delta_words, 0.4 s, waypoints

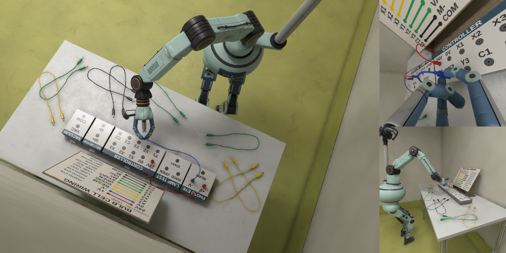R -50 1408 388, 7 55 -83, -8 84 54, 18, tips 0 28 100, 12 4 144, -9 3 142. Base. Camera 1531, 11 95 30, 99 -11 0

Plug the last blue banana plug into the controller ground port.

R right 2 down 12 near 18 tipnear 1 close 15t500500500i492499497m511497494 B500500500
